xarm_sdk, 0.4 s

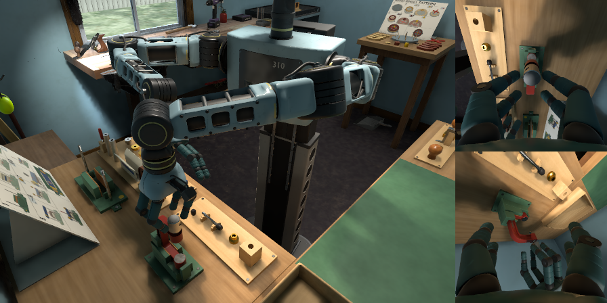R 479 -36 193, 37 52 -77, -44 83 35, 112, tips 19 -66 131, 19 66 131, -19 66 131, -19 -66 131. L 575 25 192, 0 0 -100, 99 -17 0, 33, tips 19 24 131, 19 -24 131, -19 -24 131, -19 24 131. Base. Camera 858 373 657, -67 -47 -57, -57 82 0
right.set_servo_cartesian([478.6, -35.9, 193.4, 155.5, 32.3, -165.7])
right.set_gripper_position(850)
right.move_thumb(18.6, -66.0, 131.1)
right.move_index(18.6, 66.0, 131.1)
right.move_middle(-18.6, 66.0, 131.1)
right.move_ring(-18.6, -65.9, 131.1)
left.set_servo_cartesian([575.3, 24.8, 192.1, -179.9, 0.1, 80.3])
left.set_gripper_position(249)
left.move_thumb(18.7, 24.4, 131.0)
left.move_index(18.6, -24.4, 130.8)
left.move_middle(-18.6, -24.0, 130.8)
left.move_ring(-18.6, 24.2, 131.1)
base.move(0.0, 0.0, 0.0)

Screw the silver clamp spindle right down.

right.set_servo_cartesian([478.5, -35.7, 193.5, 155.5, 32.3, -165.6])
right.move_thumb(18.6, -65.8, 131.2)
right.move_index(18.6, 65.7, 131.2)
right.move_middle(-18.6, 65.7, 131.2)
right.move_ring(-18.6, -65.7, 131.2)
left.set_servo_cartesian([593.3, 31.6, 192.2, -180.0, -0.2, 142.1])
left.set_gripper_position(247)
left.move_thumb(18.7, 24.3, 130.9)
left.move_index(18.6, -24.9, 130.5)
left.move_middle(-18.6, -24.3, 130.8)
left.move_ring(-18.6, 24.4, 130.9)
base.move(-0.1, -0.1, 0.0)
